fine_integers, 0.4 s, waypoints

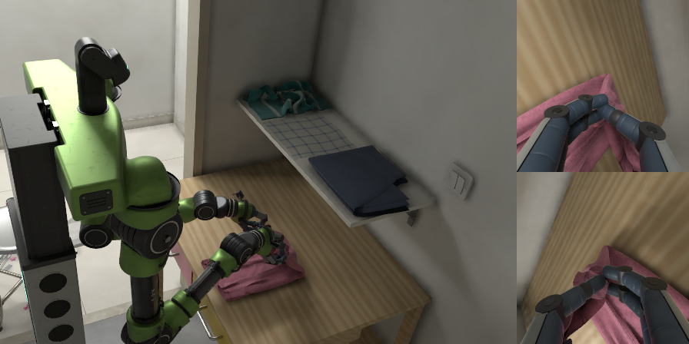R 578 -55 872, 67 0 -74, -60 -58 -55, 0, tips 0 -5 141, 12 8 145, -12 7 144. L 577 92 871, 67 0 -74, 66 -46 60, 0, tips 0 2 142, 12 -2 144, -12 -6 145. Base. Camera -192 -1109 2104, 43 70 -58, 88 -46 10
57762,-5466,87225,-23620,12181,-9072,0,0,-526,14122,1151,759,14470,-1152,737,14423,57702,9221,87100,22418,13617,8658,0,0,176,14158,1151,-207,14383,-1152,-590,14519,0,0,0

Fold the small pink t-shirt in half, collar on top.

57813,-5468,87193,-23627,12187,-9062,0,0,920,13343,1152,-639,13871,-1151,-569,13831,57773,9230,87101,22420,13620,8658,0,0,-1200,13336,1151,901,13769,-1152,730,13840,-9869,0,16
